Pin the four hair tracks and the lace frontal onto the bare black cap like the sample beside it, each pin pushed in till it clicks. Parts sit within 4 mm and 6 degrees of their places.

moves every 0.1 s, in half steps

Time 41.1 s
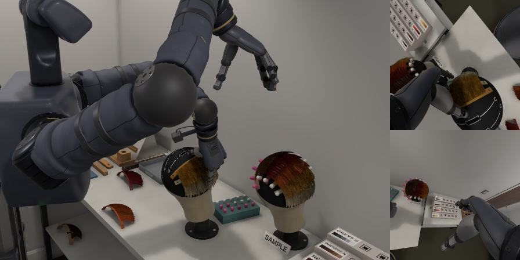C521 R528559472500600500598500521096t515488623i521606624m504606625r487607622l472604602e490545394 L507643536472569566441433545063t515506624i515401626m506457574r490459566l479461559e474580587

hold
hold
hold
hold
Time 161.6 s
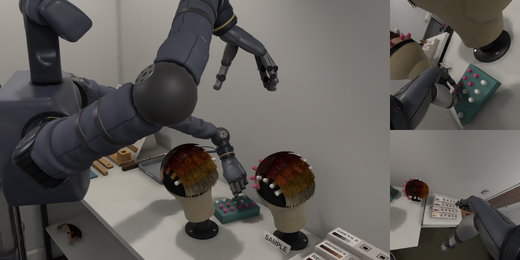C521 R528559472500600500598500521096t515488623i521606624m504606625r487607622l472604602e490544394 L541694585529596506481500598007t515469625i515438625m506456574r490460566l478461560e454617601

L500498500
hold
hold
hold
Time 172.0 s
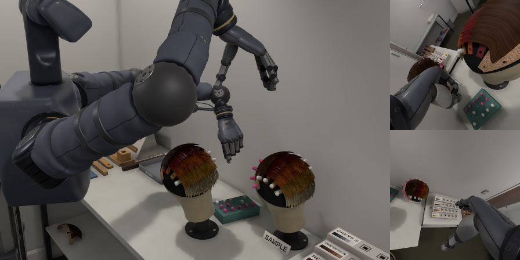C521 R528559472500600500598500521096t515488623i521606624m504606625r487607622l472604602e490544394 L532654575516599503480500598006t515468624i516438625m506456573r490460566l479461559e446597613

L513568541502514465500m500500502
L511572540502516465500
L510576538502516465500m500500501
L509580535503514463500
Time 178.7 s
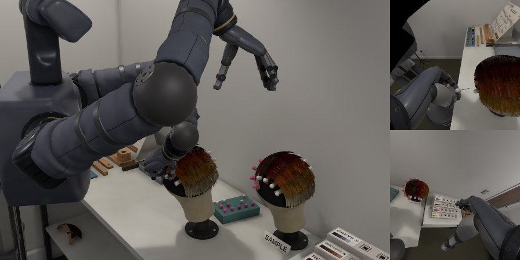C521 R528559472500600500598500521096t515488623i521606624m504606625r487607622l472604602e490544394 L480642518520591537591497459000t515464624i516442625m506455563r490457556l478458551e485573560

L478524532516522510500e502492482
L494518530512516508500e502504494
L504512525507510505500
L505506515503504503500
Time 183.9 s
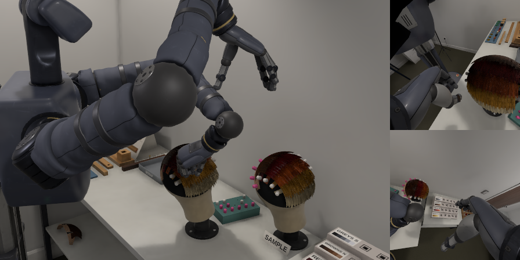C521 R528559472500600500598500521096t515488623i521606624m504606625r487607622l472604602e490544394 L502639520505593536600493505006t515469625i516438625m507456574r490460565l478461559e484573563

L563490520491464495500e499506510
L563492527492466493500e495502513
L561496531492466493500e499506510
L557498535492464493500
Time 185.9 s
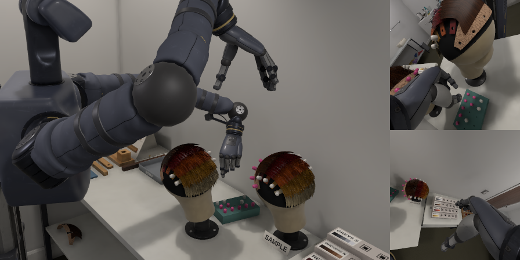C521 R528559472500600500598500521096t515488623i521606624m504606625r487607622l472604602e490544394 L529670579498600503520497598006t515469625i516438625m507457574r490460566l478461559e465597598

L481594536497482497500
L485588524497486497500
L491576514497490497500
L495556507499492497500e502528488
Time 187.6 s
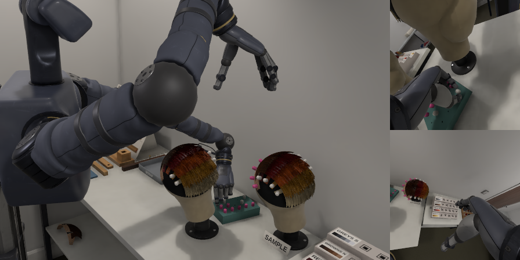C521 R528559472500600500598500521096t515488623i521606624m504606625r487607622l472604602e490544394 L525701585500600500507500600006t515469625i516438625m507457574r490460566l478461559e465616591

hold
Lt501494500i500502501
L499500502i500503501
Lt500494499i500504500
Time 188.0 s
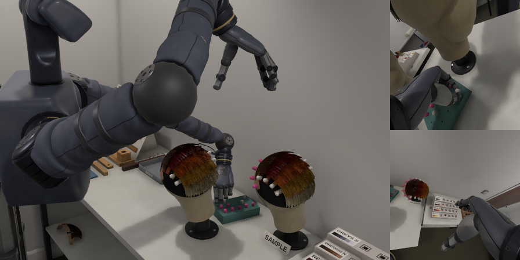C521 R528559472500600500598500521096t515488623i521606624m504606625r487607622l472604602e490544394 L525701585500600500507500600001t515464625i516440626m507457574r490460566l478461559e465616591

L500500500t500497499
Lt500494498i501508498
Lt501489496i502512496m500500497r500500497l501499498
L500498500t502485495i503516494
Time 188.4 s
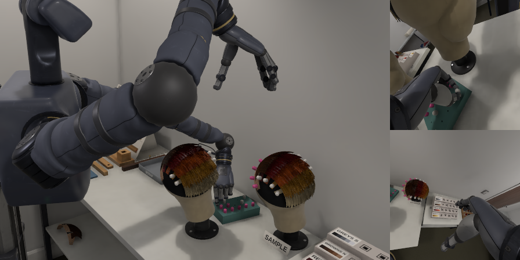C521 R528559472500600500598500521096t515488623i521606624m504606625r487607622l472604602e490544394 L525701585500600500507500600000t515464624i516441626m507457573r490460565l479461559e465617591

L500488500m500500497r500500497l501499497
L500474500m500500497r500500497
L500458500t502485495m500500497l500500498
L500446500497498501500i501514495m500500497r500500497l500500498
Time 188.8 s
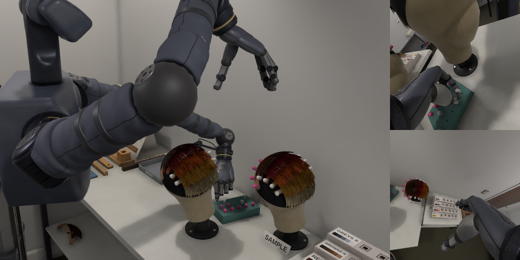C521 R528559472500600500598500521096t515488623i521606624m504606625r487607622l472604602e490544394 L525696585500600500507500600000t515463624i517442626m507457569r490460561l479460556e463613595

L504430501497496503500e492454527
L506418500495496507500m500500497r500499497l500499498
L510402497494496511500
L510394495493494514500m500500497r500499498l500499498
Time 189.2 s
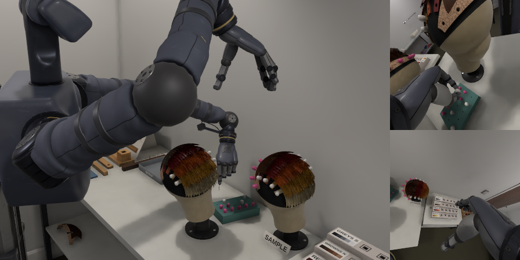C521 R528559472500600500598500521096t515488623i521606624m504606625r487607622l472604602e490544394 L527676585494600497504504600000t515463624i516442626m507457566r490459558l478459553e462603599

L508390490492492516500e508452503
L504392484491490518500e510450501
L499392478489490519500m500499498r500499499l500499499
L494394475487490523500
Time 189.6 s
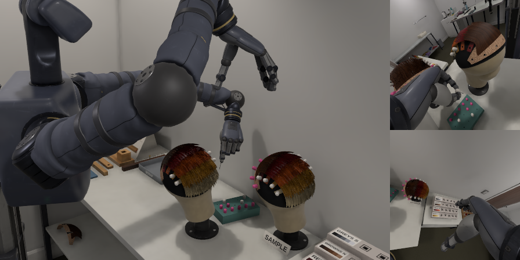C521 R528559472500600500598500521096t515488623i521606624m504606625r487607622l472604602e490544394 L527652581481598489496511599000t515463624i516442626m507456563r490458557l478458551e463593600

L488398468486488527500
L482406462485486529500m500499500r499499499
L476418460483486530500
L472432460483486530500
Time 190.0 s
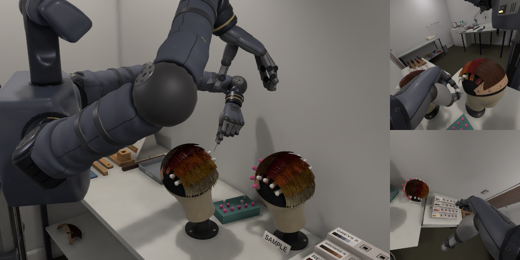C521 R528559472500600500598500521096t515488623i521606624m504606625r487607622l472604602e490544394 L522633572463590476483519597000t515463624i516442626m507455563r490457556l478458551e462588601

Re500500500 L470456464485486529500e482512515
L474478472487488525500
L481498481489492519500
L489504490493494512500
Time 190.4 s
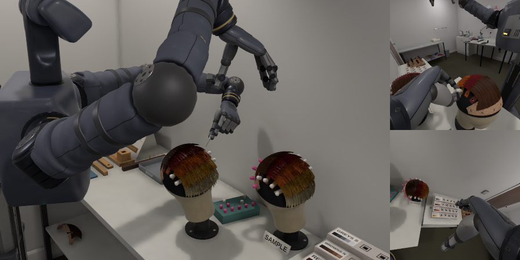C521 R528559472500600500598500521096t515488623i521606624m504606625r487607622l472604602e490544394 L516628567452581466473523593000t515463624i516442626m507455563r490457556l478458551e459590604

L494506494
hold
hold
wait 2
L498502499
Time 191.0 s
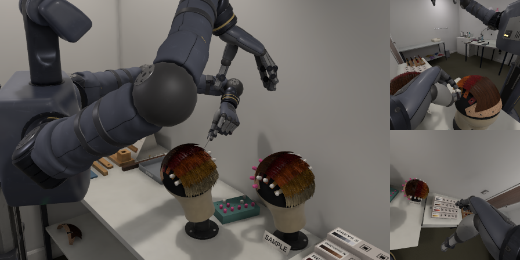C521 R528559472500600500598500521096t515488623i521606624m504606625r487607622l472604602e490544394 L516629566450579464471523593000t515463624i516442626m507455563r490457556l478458551e458591605

L496504499
L494506498498498499500
L492508497
L492508497
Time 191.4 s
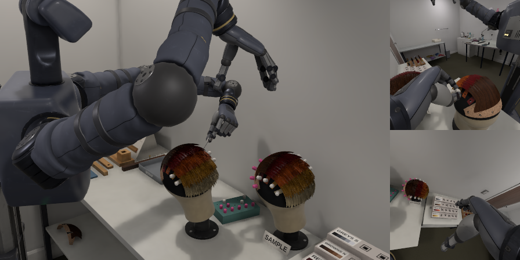C521 R528559472500600500598500521096t515488623i521606624m504606625r487607622l472604602e490544394 L514630565451579463470524592000t515463624i516442626m507455563r490457556l478458551e457591606

L494508498
L495508496e497512503
L495508496e497514503
L497506497e497512501
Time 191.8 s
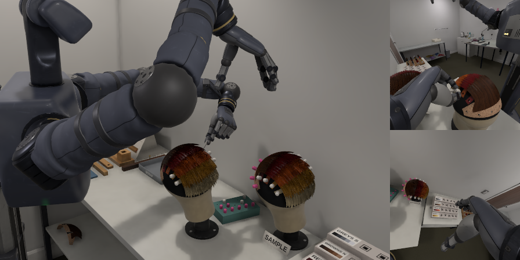C521 R528559472500600500598500521096t515488623i521606624m504606625r487607622l472604602e490545394 L513632565451579463470524592000t515463624i516442626m507455563r490457556l478458551e456593607

hold
L498502499
hold
hold
L496506499t504478491i504521491
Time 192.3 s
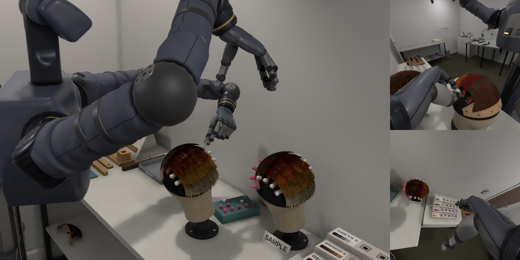C521 R528559472500600500598500521096t515488623i521606624m504606625r487607622l472604602e490544394 L513632564451579463470524592000t515463624i516442626m507455563r490457556l478458551e455594607

L492512497t504472488i505526487
L489516496i505527487
L488518493
L488516493t505472488
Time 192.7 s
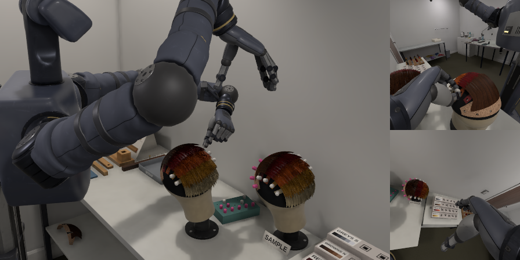C521 R528559472500600500598500521096t515488623i521606624m504606625r487607622l472604602e490544394 L512635564451579463470524592000t514463624i516442625m507455563r490457556l478458551e454595608

L488518492
L486522491
L488520493
L491514495
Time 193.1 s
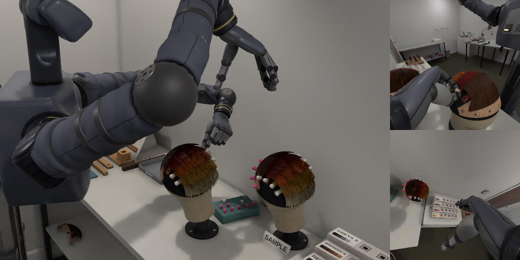C521 R528559472500600500598500521096t515488623i521606624m504606625r487607622l472604602e490544394 L510637563451579463470525592000t514462624i516442625m507455563r490457556l478458551e452596609

hold
hold
L497506497t503486495i502514495
L501498498t499500500i500501500
L501498498t500501500i500499500
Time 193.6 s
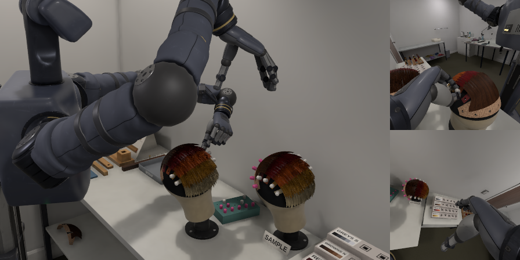C521 R528559472500600500598500521096t515488623i521606624m504606625r487607622l472604602e490544394 L510637563451579463470524592000t514463624i516442626m507455563r490457556l478458551e453596608

L501498498t500502500i500497500
L506490502t501503500i500497500
L514482509
L522480514506496496500i500499500
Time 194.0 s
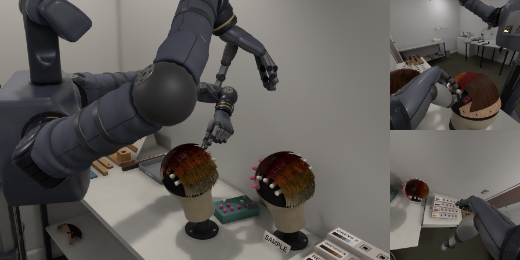C521 R528559472500600500598500521096t515488623i521606624m504606625r487607622l472604602e490544394 L511635563451579463470524592005t514467625i516439626m507455563r490457556l478458551e454596608

L527486520513492488500t500501500i499500500m500502503r500500503l501502503
L536506530518488481500t500501500m500501504r500501504l500501503e497480503
L545530540521484478500m499501507r500502507l500501504
L553550547523482476500m500500504r500501504
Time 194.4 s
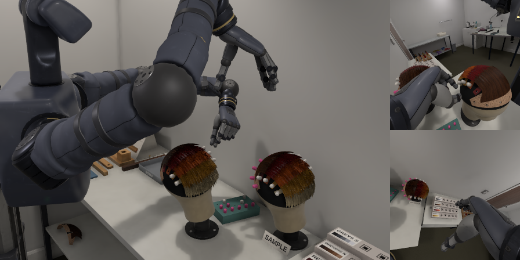C521 R528559472500600500598500521096t515488623i521606624m504606625r487607622l472604602e490545394 L519635569461587468466518592006t515468625i515438626m507456566r490458559l478459554e454593608

L557562548524482475500m500500502r500499503l501502504
L557570548524484475500m500500502r500500502
L555574547524484475500r500500502l501501503
L551578546524482475500m500500502e504516495
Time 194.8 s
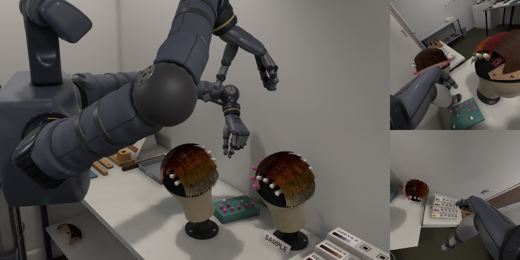C521 R528559472500600500598500521096t515488623i521606624m504606625r487607622l472604602e490544394 L533651581484597482455509589006t515468625i515438626m507456571r490459564l478461558e456596606

L550584545524482475500m500500502r500500501
L548586545524484475500m500500502r500501501
L545590542524484475500m500500502
L542592538524482475500m500500502r500501501
